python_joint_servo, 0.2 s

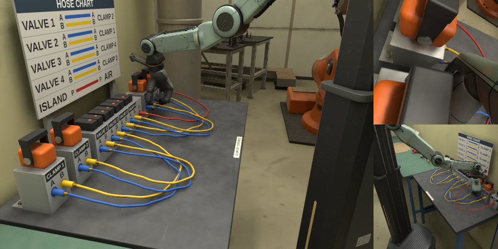R joints -38 38 42 -12 -82 97, 579 371 41, -24 35 -91, 49 -76 -42, 12, tips 21 35 129, 23 79 130, 8 52 89, -14 48 80. Torso joints 830. Base. Camera -587 653 462, 86 -32 -39, -35 -94 0
arm.servo_j([-0.664, 0.662, 0.732, -0.207, -1.431, 1.689])
arm.gripper.move(0.012)
arm.move_thumb(0.021, 0.035, 0.129)
arm.move_index(0.023, 0.079, 0.130)
arm.move_middle(0.008, 0.052, 0.089)
arm.move_ring(-0.014, 0.048, 0.080)
torso.move(0.830)
base.move(0.000, 0.000, 0.000)

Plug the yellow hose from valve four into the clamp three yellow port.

arm.servo_j([-0.657, 0.652, 0.778, -0.208, -1.468, 1.681])
arm.gripper.move(0.013)
arm.move_thumb(0.025, 0.032, 0.129)
arm.move_middle(0.008, 0.053, 0.089)
